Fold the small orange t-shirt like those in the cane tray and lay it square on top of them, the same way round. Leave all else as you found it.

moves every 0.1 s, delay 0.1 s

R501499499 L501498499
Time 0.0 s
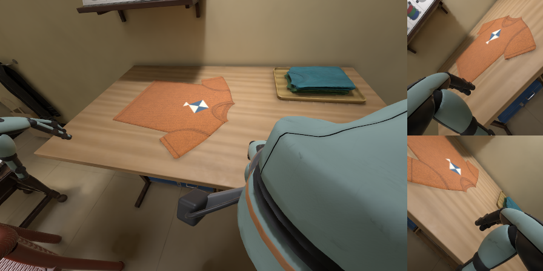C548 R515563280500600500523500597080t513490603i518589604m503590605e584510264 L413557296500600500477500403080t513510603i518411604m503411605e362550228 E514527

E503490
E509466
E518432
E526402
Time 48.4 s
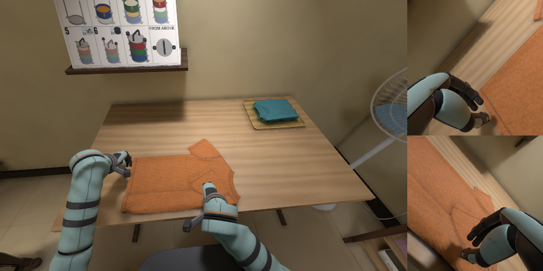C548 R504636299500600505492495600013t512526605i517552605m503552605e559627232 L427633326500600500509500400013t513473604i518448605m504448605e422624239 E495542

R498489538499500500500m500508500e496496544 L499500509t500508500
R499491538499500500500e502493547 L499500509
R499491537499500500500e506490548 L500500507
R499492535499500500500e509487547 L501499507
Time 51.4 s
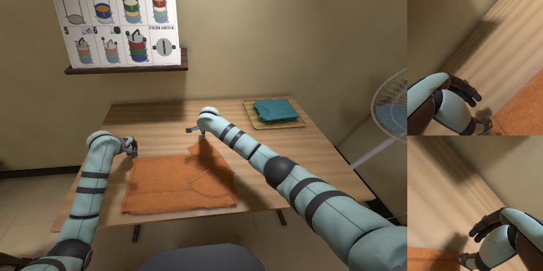C549 R500637376500600500492500600029t512518605i517560605m503561605e554593298 L425637347500600500509500400029t512482604i518440605m504440605e420618254 E495542

hold
hold
R501506498 L502506498
R502512497 L502512496
R502514497 L502513496
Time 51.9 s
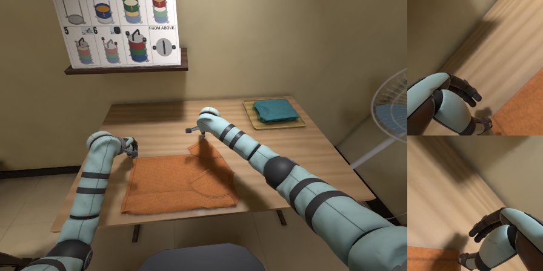C549 R500638376500600500492500600029t512518605i517560605m503561605e554593298 L425639346500600500509500400029t512482604i518440605m504440605e420618254 E495542

R502512498 L502511497
R502509498 L502509497
R501506498 L501507498
R501504499 L501505499
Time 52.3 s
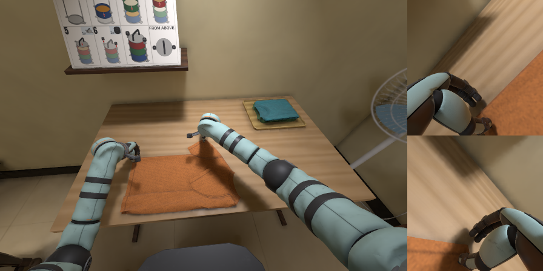C549 R501644375500600500492500600029t512518605i517560605m503561605e553595297 L426644345500600500509500400029t512482604i518440605m504440605e420619251 E495542

R501503499 L501503499
R501502499 L500502499
R501502499 L500501499
L500501499
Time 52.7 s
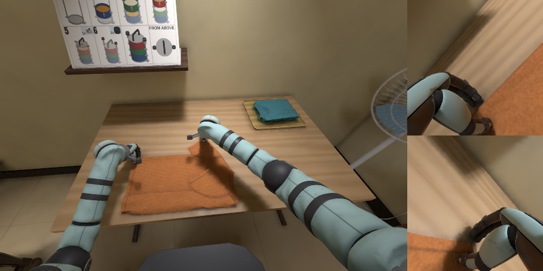C549 R501647375500600500492500600029t512518605i517560605m503561605e553595297 L426647345500600500509500400029t512482604i518440605m504440605e420619251 E495542

R501501499
hold
hold
R501501498t500505500i500496500m500495500 L500500499t500496500i500504500m500505500
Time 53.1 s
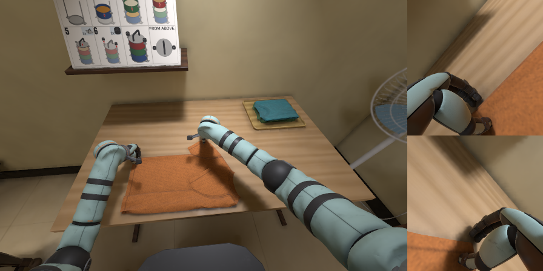C548 R501647376500600500492500600029t512519604i517560605m503561605e552595297 L426647346500600500509500400028t513481604i518440605m504440605e420619251 E495542

R501501497 L501500497
R501501496t500505500i500496500m500495500 L501500496t500496500m500505500
R501501496t501505500i500496500m500495500 L500500497t500496500i500504500m500505499
R501501497t501504500i500496500m500495500 L500500497m500505500
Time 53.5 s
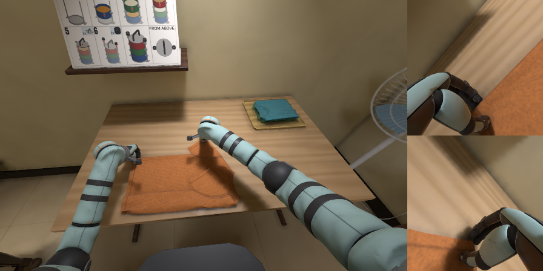C548 R501647375500600500492500600020t512523604i517556605m503555605e553596297 L426647345500600500509500400020t513477604i518444605m504445605e420620250 E495542

R502501497t501504500i500496500m500495500 L501500497t500497500i500504500m500505500
R502501496t501504500i500496500m500495500 L501500496t500497500i500504500m500505500
R501501496t500504500i500496500m500495500 L500500496i500504500m500505500
R501501497t500504500i500496500m500494500 L500500497t500498501i500504500m500505500
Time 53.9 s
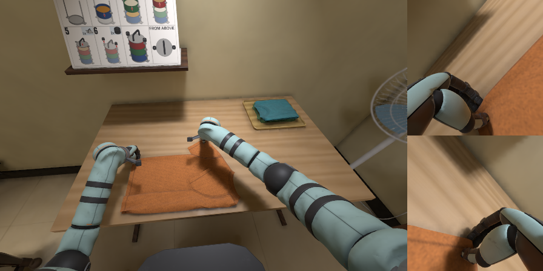C548 R501647373500600500492500600010t513527604i517552605m503550606e554597296 L426647343500600500509500400011t513473604i518448605m504451605e420620249 E495542

R501501497t500504500i500495500m500494500 L501500497t500498501i500504500m500505500
R501501497t500504500i500495500m500494499 Lt500498501i500504500m500505500
Rt500504500i500495500m500494499 Lt500497500i500505500m500505500
Rt500504500i500495500m500494500 Lt500496500i500505500m500506500
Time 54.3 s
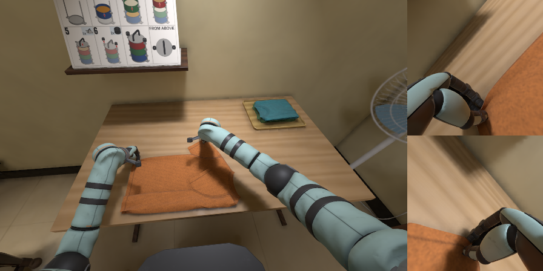C548 R501647373500600500492500600001t512531604i517546605m503543605e554598296 L426647343500600500509500400002t513469604i518452605m504456606e420620249 E495542

Rt500505500i500495499 L500501499t500495500i500505500
Rt500506500i500494499 Li500506499m500504499
Rt500502500 Lt500499499i500507498
Ri500495499 Lt501490497i499507497m500506497
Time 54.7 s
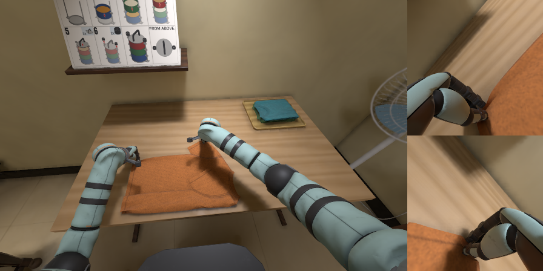C548 R501647373500600500492500600000t513532606i518543606m503540607e554598296 L426647343500600500509500400000t512469605i519455606m503458607e420620249 E495542

Rt502519493i499489496m501493496 Lt503475489i497516493m501511494
Rt504533483i497480490m502488493 Lt505462479i496524487m502515491
Rt506543473i496474484m502485490 Lt506459474i496527484m502516490
Rt506541473
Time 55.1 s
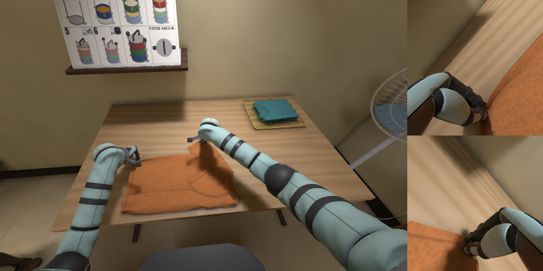C548 R501647373500600500492500600000t512536605i519541605m504535604e555598296 L426647343500600500509500400000t514468605i519457606m504461606e420621249 E495542

Rt507537475
Rm501491494
hold
R501498499t507536476 L500500499
R501493499501500500500 L500498499501500501500
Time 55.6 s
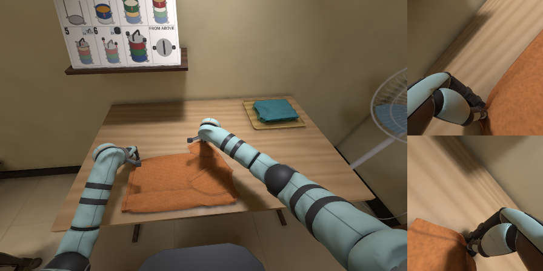C548 R501647373500600500492500600000t512540604i519541605m504533603e555598296 L426647343500600500509500400000t513467605i518457606m503462606e420621248 E495542

R500488498 L500495499
R500485497501500500500 L500493498501500500500
R501484496502500500500 L500492497502500500500
R501483494m501494496 L501491497
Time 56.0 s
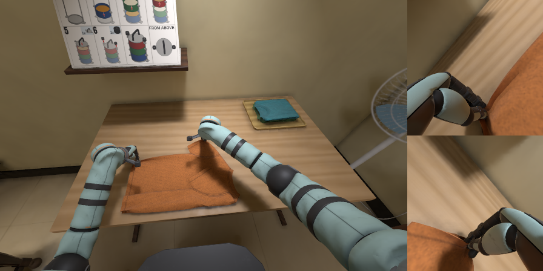C549 R501642372500600501492499600000t510543603i518540605m504530601e556598295 L426645342500600501509501400000t513467605i518457606m504462605e420621247 E495542

R501482493502500500500t508528479 L501491497502500500500
R501481492502500500500t507522484i497482488 L501491498502500500500
R501481490502500501500e508501499 L501491497502500500500
R502481488502500500500 L501491496502500500500
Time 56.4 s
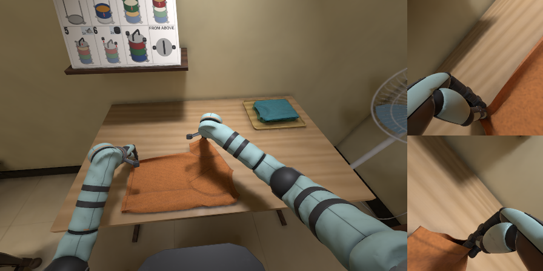C549 R501635369500600505492495600000t511553598i517534602m504531601e559599294 L426642341500600504509504400000t513467605i518457606m504462605e420621246 E495542

R502481486502500500500 L501491495502500501500
R502482484502500500500 L501491494502500501500
R502482482502500500500 L501491494503500500500
R502483480502500500500 L501492494
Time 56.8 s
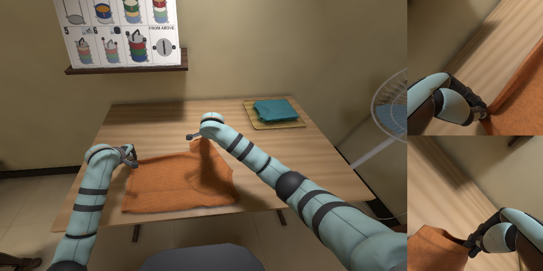C549 R502627363500600508491492599000t511552598i517534602m504531601e562601292 L427639339499600508509508401000t513467605i518457606m504462605e420621245 E495542

R502484478502500500500 L501492493502500500500
R502486476502500500500 L501492492503500500500
R502487474502500500500 L501493492503500500500
R502489473502500500500e504510489 L501494492502500501500
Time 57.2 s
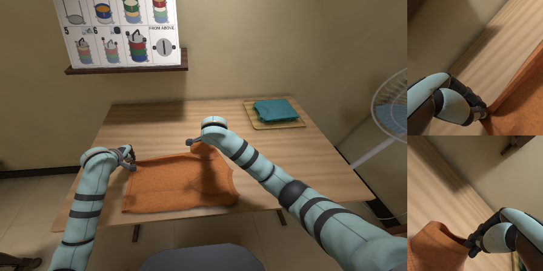C549 R503621353499599512492488599000t511552598i517534602m504531601e564605288 L427636337499599512509512401000t513467605i518457606m504462605e420622241 E495542

R503492472502500500500e504510488 L501495491502500501500
R503494471502500500500e503511485 L501496491503500500500
R502495476502500500500 L501497493
R501497488 L501498496
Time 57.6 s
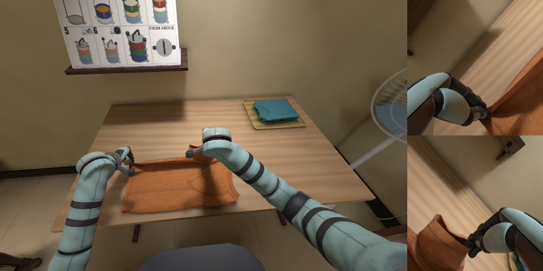C549 R504618342499599515492485598000t511552598i517534602m504531601e566611282 L427634334499599515509515402000t513467605i518457606m504462605e420623237 E495542

Rt507521484
hold
hold
hold
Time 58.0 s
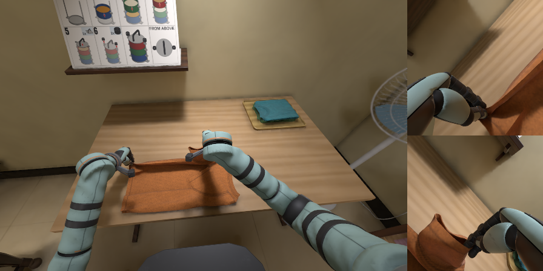C549 R504618340499599516492484598000t511553598i517534602m504531601e566612280 L427634333499599515509515402000t513467605i518457606m504462605e420623237 E495542

hold
L500498498
hold
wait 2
R501490497 L500494498501500500500
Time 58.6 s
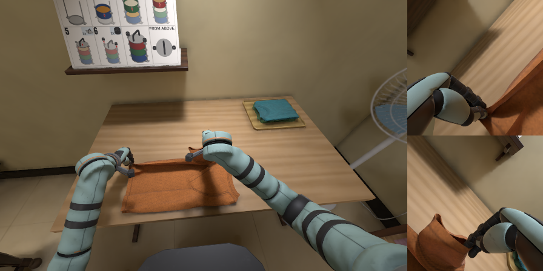C548 R504618340499599516492484598000t511553598i517534602m504531601e566612280 L427634333499599515509515402000t513467605i518457606m504462605e420623237 E495542

R502482495501500500500 L499491497502500500500
R502481494502500500500 L498491496502500501500
R501485492502500500500 L499492496
R502489492502500500500 L499493496502500500500
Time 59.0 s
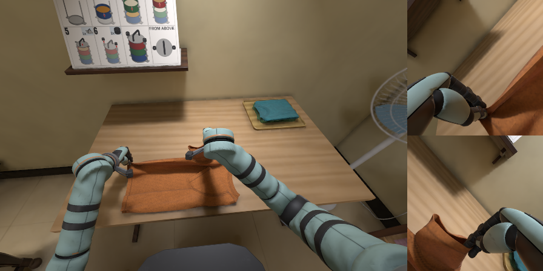C548 R504612339499599517491483598000t511553598i517534602m504531601e563612280 L426632332498598517509517402000t513467605i518457606m504462605e419623236 E495542

R502492491 L500495496
R502496489502500500500 L501497495502500500500
R502499488 L501498494502500500500
R501501486502500501500e506504494 L501499494502500500500
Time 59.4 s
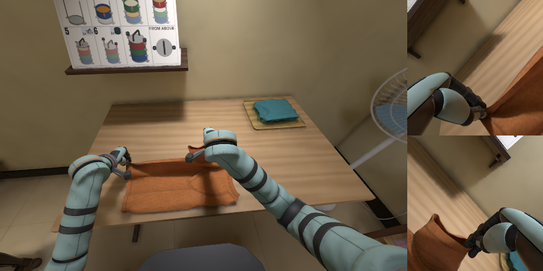C549 R505609335499598520491480598000t511553598i517534602m504531601e563614278 L426630331498598520509520402000t513467605i518457606m504463605e419624234 E495542

R501503484502500501500e508505492 L501500493502500501500
R502506482502500500500e508506489 L501500493503500501500
R502507482502500500500 L501500493
R502505488 L501500495501500500500
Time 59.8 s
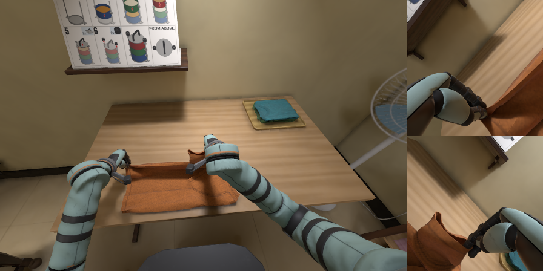C548 R505611329498597523492477597000t511553598i517534602m504531601e565616274 L426631329498597523509523403000t513467605i518457606m504463605e419624230 E495542

L501499498
hold
hold
hold
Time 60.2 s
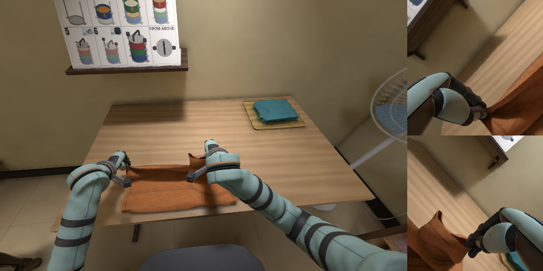C548 R505613326498597524492476597000t511553598i517534602m504531601e567617272 L426631328498597524509524403000t513467605i518457606m504463605e419624229 E495542

hold
hold
R501504490502500500500 L501500496502500500500
R502510481503500500500 L501502494504500500500
R503511478503500500500 L501503493505500501500
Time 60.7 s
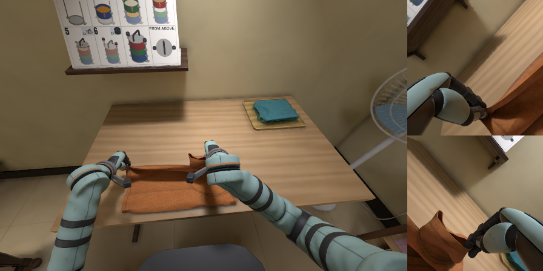C549 R505614325498597525491475597000t511553598i517534602m504531601e568618270 L427631327498597525509525404000t513467605i518457606m504463605e419624227 E495542

R502512478503500501500 L501503493505500501500
R502513481503500501500e515502490 L501503494505500500500
R502514483503500500500e515501492 L501504495505500500500
R502515484503500500500e513501492 L501505495505500501500i496528483
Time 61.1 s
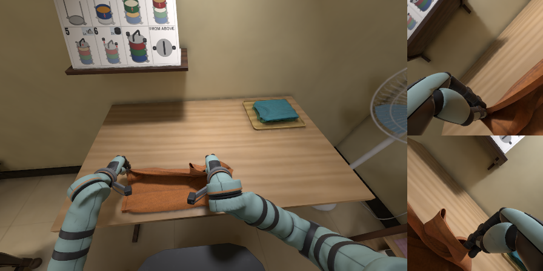C548 R506620316497596529492470595000t511553598i517534602m504531601e573620265 L427633325497595532509532406000t514467605i518457606m504463605e419624221 E495542

R502515485502500500500e513500491 L501505495504501501500
R502516486502500500500e512499492 L500506495504501500500
R501517487503500501500e512499493 L500506496505500500500i496528483
R501516488503500501500e510500494 L501507496505500500500
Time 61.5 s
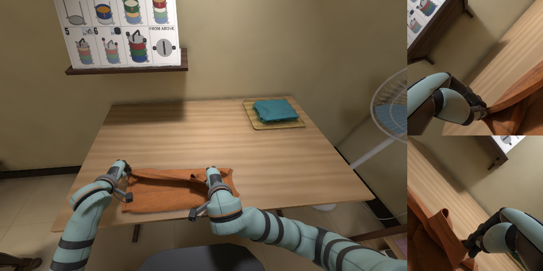C548 R507627310498594534492466594000t511553598i517534602m504531601e579620261 L427636324497592538508538408000t514466604i519456606m504465604e419624215 E495542

R501514490503500500500e508499495 L501505497505500500500
R501512492502500500500e506499497 L501505498
R501510494502500500500 L500504498503500501500
R501509495 L500504498
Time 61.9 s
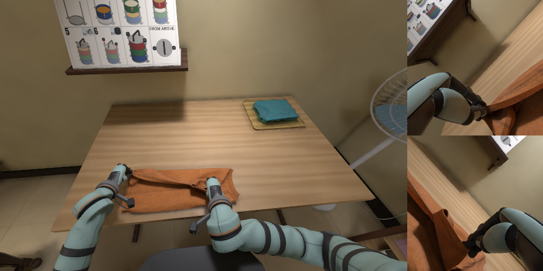C548 R507634306497593538492462592000t511553598i517534602m504531601e583619259 L427639323496590544508544411000t515465604i518455606m504466603e420624211 E495542

R501509495501500500500 L501504498502500500500m501508494
R501508495502500501500 L500503498503500500500t503464476
R501506495 L500503499503500500500t505468478m500502499
R501506497501500500500 L500503499502500500500
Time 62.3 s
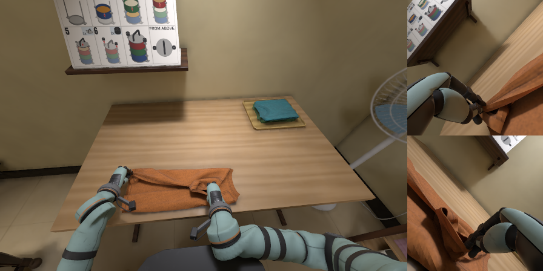C548 R507638304497591540493460591000t511553598i517534602m504531601e584619257 L427641322496588548507548412000t512458602i519455606m505472599e421624209 E495542

R500504498502500500500 L501502499502500500500t507475482
R500501498
hold
Lt506481486i497518488
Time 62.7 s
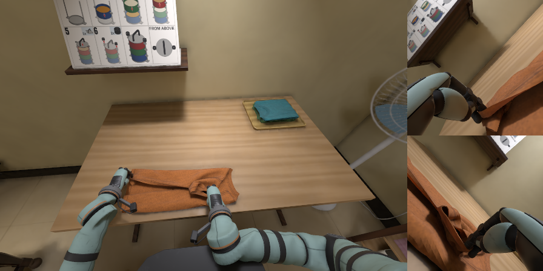C548 R507640303496591542493458590000t511553598i517534602m504531601e585619257 L427643322496587550507550414000t511449597i517465602m504471600e422624208 E495542

hold
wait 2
R500488502499500500500 L500495500498500500500
R500477505497500499500e494500505 L500492500495500500500
R499473508496500499500 L500490501494500500500
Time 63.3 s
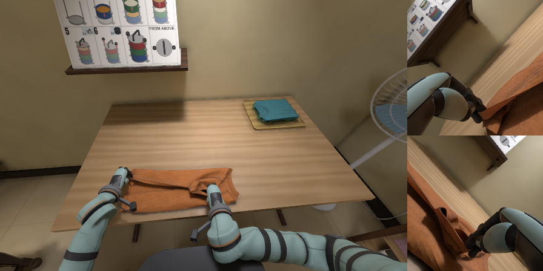C548 R507637304496591541493459591000t511553598i517534602m504531601e584619257 L427642323496588548507548413000t511449597i517465602m504470600e422624209 E495542

R498474510496500500500 L500490503494500499500
R499476511497500500500 L500491503494500499500
R499477513497500500500 L500491503494500500500
R499476516496500500500e483501512 L500491504493500500500
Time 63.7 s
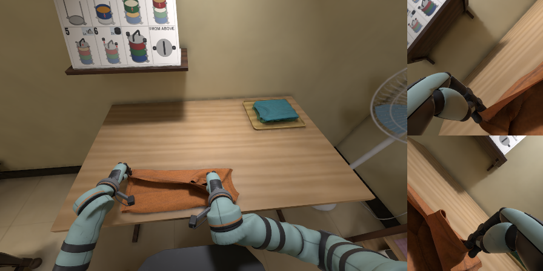C548 R507627309497594535492465593000t511553598i517534602m504531601e580620259 L427639324497592539508539408000t511449597i517465602m504470600e420624213 E495542

R498476519495500499500e480500515 L500491505493500499500
R497477523494500499500e477498515 L500491506492500499500
R497479526494500500500e477496517 L500491507492500500500
R498483526494500500500e480494518 L500493508493500500500
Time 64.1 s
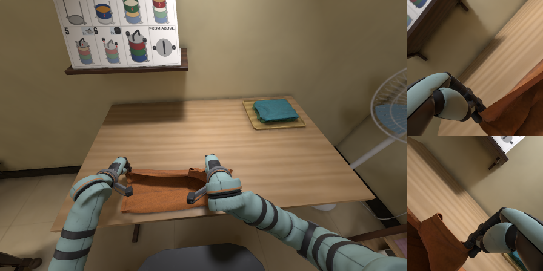C548 R505617318498596527492473596000t511553598i517534602m504531601e571620265 L427635326498596529508529405000t511449597i517465602m504470600e419625221 E495542

R498488526495500499500e483493518 L500495508493500499500
R498493525495500499500e488491517 L500496508493499499500
R499497524495501500500e491491517 L499497508493500500500
R499498523495501500500e494490518 L499498508494500500500
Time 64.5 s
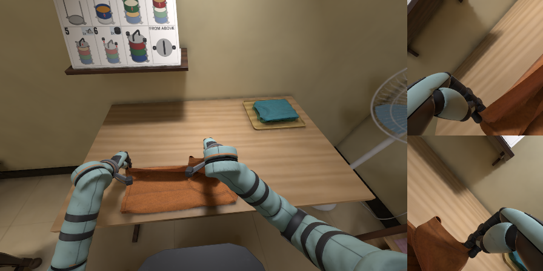C548 R504614329499598518491482598000t511553598i517534602m504531601e564617272 L427634329498598518509518402000t511449597i517465602m504470600e419624231 E495542

R499498523494500500500e498487521 L500498508494500500500
R499498522494500500500e502483523 L500498508494500499500
R499498520495500499500e501485520 L500498508494500499500
R499500518495500499500 L500499507495500500500
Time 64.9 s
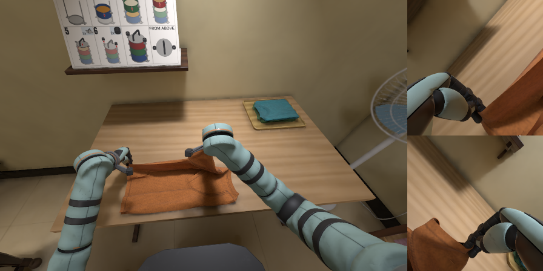C549 R504614339499600508492492599000t511553598i517534602m504531601e562611281 L426634333499600508509509401000t511449597i517465602m504470600e420623239 E495542

R499503516495500500500 L500500506495500500500
R499506514495500500500 L500501506495500500500
R499510514495500500500 L500503506495500500500
R500513513495500500500 L500504506495500499500
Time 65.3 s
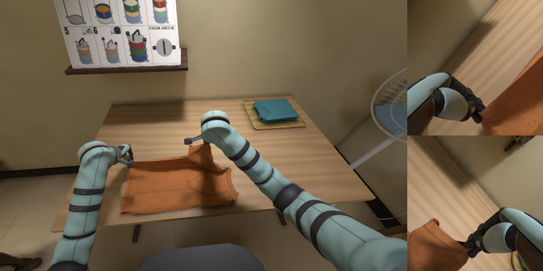C549 R503616346500600500492500600000t511553598i517534602m504531601e560607286 L426635336499600500509501400000t511449597i517465602m504470600e421622245 E495542

R500512511496500500500 L500504505495500499500
R500507505 L500502502
hold
R501498498500500500500
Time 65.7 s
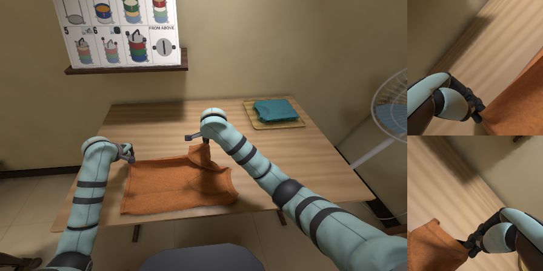C549 R503621350501600495492505600000t511553598i517534602m504531601e560605288 L426637337501600495509495401000t511449597i517465602m504470600e421620249 E495542

R501498499
hold
hold
hold
L500499500
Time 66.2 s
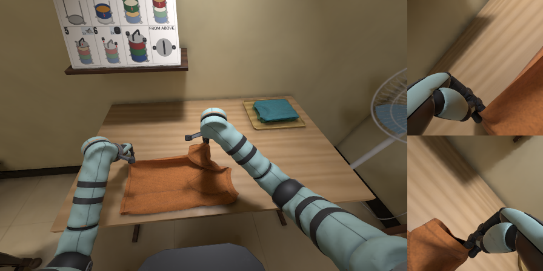C549 R503621350501600495492505600000t511553598i517534602m504531601e560605288 L426637337500600495509495401000t511449597i517465602m504470600e421620249 E495542

hold
hold
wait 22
R500503508 L500499501
R499507518499500500500 L500500502499500500500
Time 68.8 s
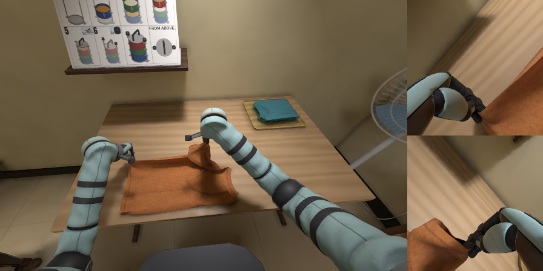C549 R503621350501600495492505600000t511553598i517534602m504531601e560605288 L426637338500600495509495401000t511449597i517465602m504470600e421620249 E495542

R499508521498500500500 L500501502
R499508520 L500501502
R499508518499500500500 L500500501
R499508516 L501500501
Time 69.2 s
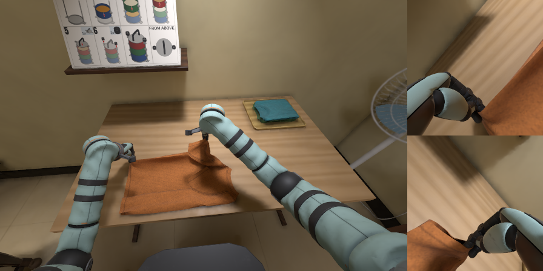C549 R502625359501600492492508599000t511553598i517534602m504531601e558601292 L426638339501600494509494401000t511449597i517465602m504470600e421620250 E495542

R499509515 L501500501499500500500
R499510514 L500500502
R499510513 L500500502
R499509512 L500500502
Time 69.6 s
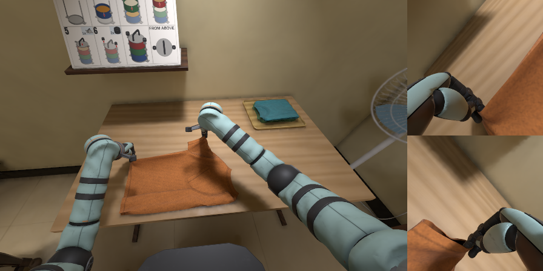C549 R501630366501600491492509599000t511553598i517533602m504531601e556597295 L426639340501600493509493401000t511449597i517465602m504470600e421619251 E495542

R499510511 L500500502499500500500
R499510510 L500500502
R500510509 L500500501
R500509508 L501500501
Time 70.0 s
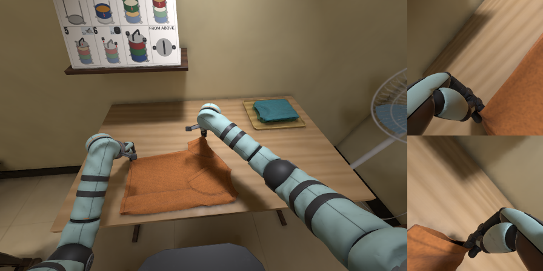C549 R501635372501600491492509599000t511553598i517533602m504531601e553594297 L425640341501600492509492401000t511449597i517465602m504470600e421619253 E495542

R500505504
hold
L500498499
hold
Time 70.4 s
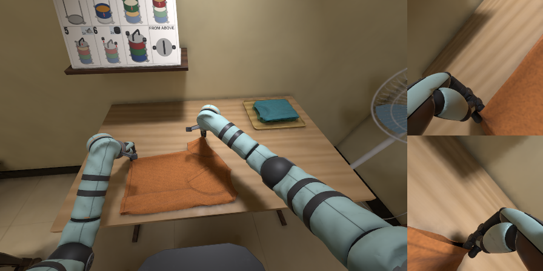C549 R500638374501600492492508599000t511553598i517533602m504531601e552593298 L426640342501600492509492401000t511449597i517465602m504470600e421619253 E495542

hold
R501499499
hold
R501497498
R501490491502500500500 L501497497503500500500
